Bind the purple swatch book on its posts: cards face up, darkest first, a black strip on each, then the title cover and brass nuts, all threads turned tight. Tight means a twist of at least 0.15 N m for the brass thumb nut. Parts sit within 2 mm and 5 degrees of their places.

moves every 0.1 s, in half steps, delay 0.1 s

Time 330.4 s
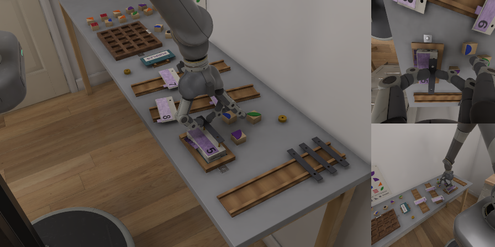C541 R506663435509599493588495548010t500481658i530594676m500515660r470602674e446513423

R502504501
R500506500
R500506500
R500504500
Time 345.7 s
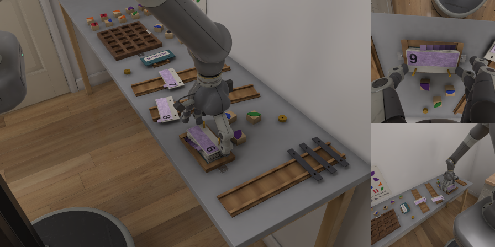C541 R509669429500600502452498588115t500427676i530595676m500566678r470594676e451526396

Rt500497500m500503500
Rt500496500m500503500
Rt500491501i500514493m500511500r500514493
Rt500493500i500520489m500509500r500520489
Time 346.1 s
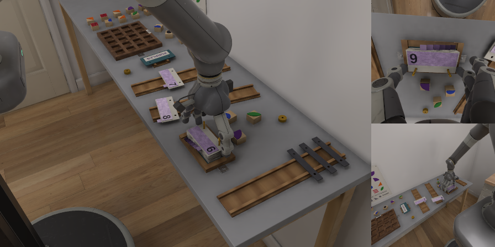C541 R509669429500600502452498588126t500422676i530597675m500571678r470597675e451526396

Rt500497500i500522486
Rt500502500i500516489r500515489
R500496500t500502500i500511491r500512491
R500474500t500501500i500507494
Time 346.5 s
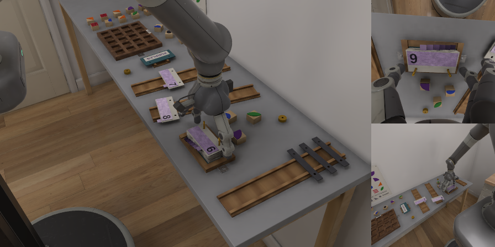C541 R509668429500600502452498588134t500420676i530622660m500577678r470618662e450526396

R503450499r500506495
R521436491i500505496
R545436482501502498500
R574460471502502497500
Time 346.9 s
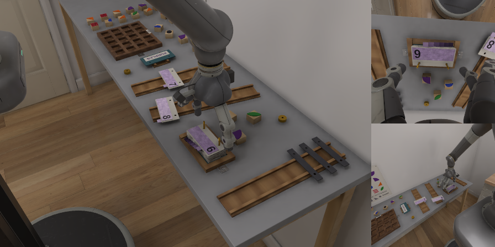C541 R512657428500600502452499588134t500420676i530622659m500577678r470624657e446521395

R594488464502502497500i500501499
R603504460502502497500
R605506461503502495500
R603504460503502495500
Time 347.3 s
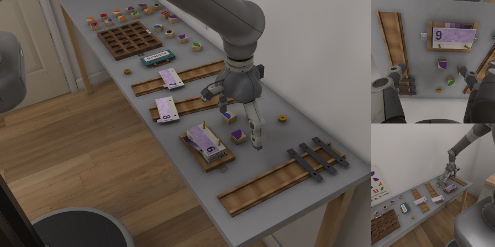C541 R532654420503600504453498588134t500420676i530625657m500577678r470624657e453532393

R603504460502502492500
R597510463502502492500
R590512466501502494500
R579524471501502494500
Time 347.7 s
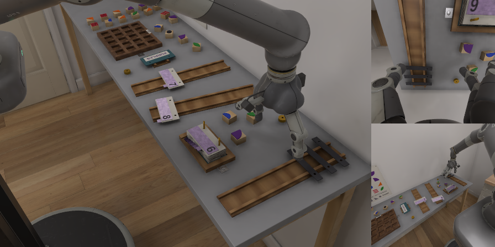C541 R556656410507600506455498589134t500420676i530625657m500577678r470624657e461550395

R566542477501500494500
R548552481501500494500
R524548491
R506534497
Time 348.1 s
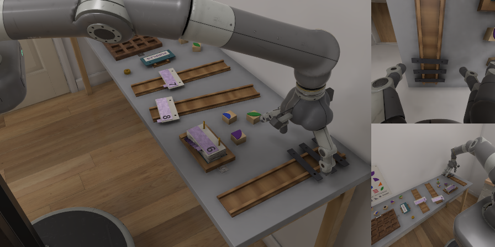C541 R566665406509599508455497589134t500420676i530625657m500577678r470624657e465568400

R502516501
hold
hold
hold
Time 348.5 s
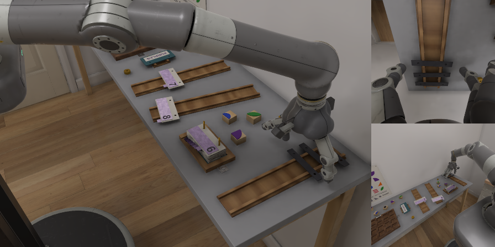C541 R567668406510599507455498589134t500420676i530625657m500577678r470624657e466569400

R500516500t500502500m500497500
R501532503t500505501i500497503m500492502r500497503
R501536503t500502500i500499500m500497500r500500501
R500526500i500500499m500501500r500501500
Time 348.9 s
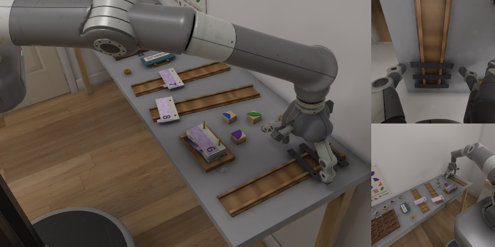C541 R567672406510599507455498589127t500423676i530624658m500573679r470623658e466574401

R498514499t500499499i500502498
Rm500503499
hold
hold
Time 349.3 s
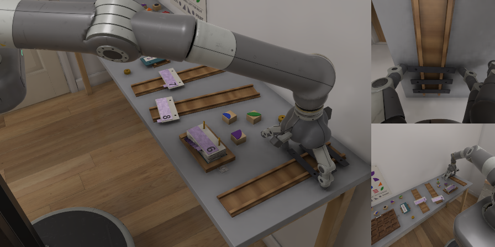C541 R567675406510599507455498589130t500422676i530625656m500576678r470623658e466575402

Rt500505500m500496500
Rt500506500m500489500
hold
Rt500508500m500495500
Rt500498500
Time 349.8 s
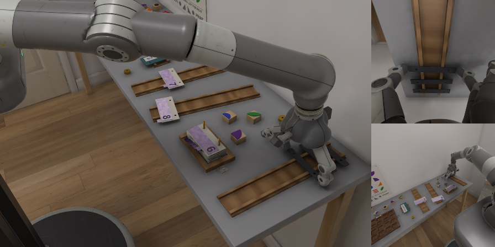C541 R567675406510599507455498589117t500427676i530625657m500568678r470623659e466575402

Rt500502501i500497503m500491501r500500499
Rt500507502i500493506m500481501r500496503
Rt500512502i500493506m500478501r500493506
R500498500t500513502i500492506m500481501r500493506
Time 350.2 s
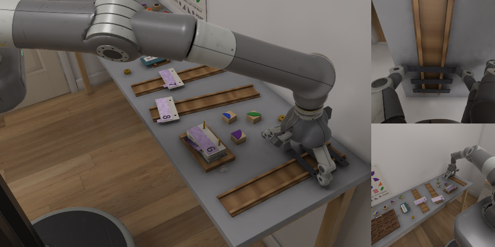C541 R567675406510599507455498589114t500426676i530619662m500564678r470615665e466575402

R500486500t500517501i500492506m500478500r500494504
R499470502i500492506r500495504
R497448501500498500500i500492505r500495503
R492432502t500515501i500492505r500494504
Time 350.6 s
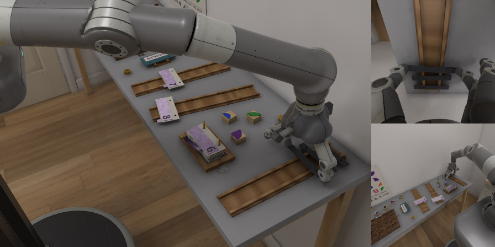C541 R567666406510599507454498589114t500427676i530609669m500565678r470608670e466569400

R473434510i500492505m500479500e482420467
R453446517t500514501i500492505r500496502e474408460
R437462522500498500500i500492504m500480500
R422480527t500513501m500481500
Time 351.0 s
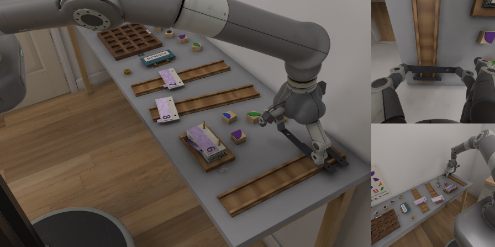C541 R558656410511599507454499589114t500427676i530601674m500565678r470603673e460549393

R412494533r500496502
R409500535501498503500i500496502m500482500r500495502
R407502534t500514501i500497501m500479500
R405504534501498503500t500515502m500477500r500496502
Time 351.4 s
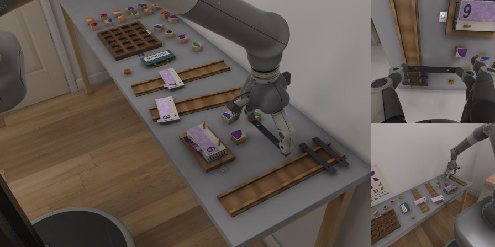C541 R538656417511599507453499588114t500428675i530596676m500565678r470599675e452532390

R407504534r500496502
R407502534502498501500
R411504532
R419510530501498503500
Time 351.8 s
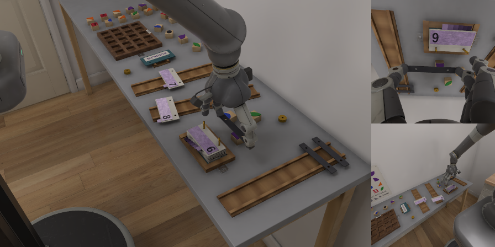C541 R518657425511599507452499588114t500428676i530595676m500565678r470595676e445520391

R436516523
R462520515499498502500
R480516507
R494508503
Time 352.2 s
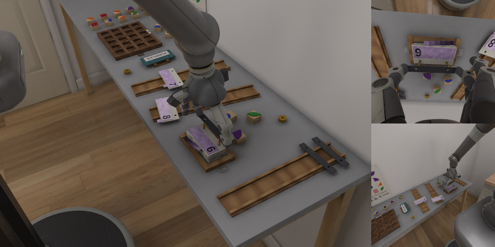C541 R508660429510599507451499587114t500428676i530595676m500565678r470595676e444517394

R500502500
hold
hold
R502502501502500501500
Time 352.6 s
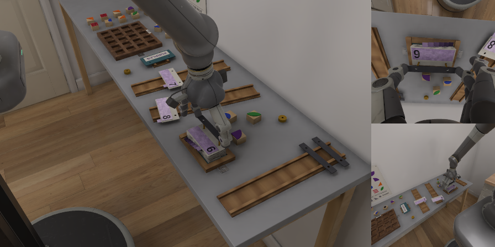C541 R508661429510599507451499587114t500428676i530595676m500565678r470595676e444518393

R502504501
R502508501
R499514502
R499516502
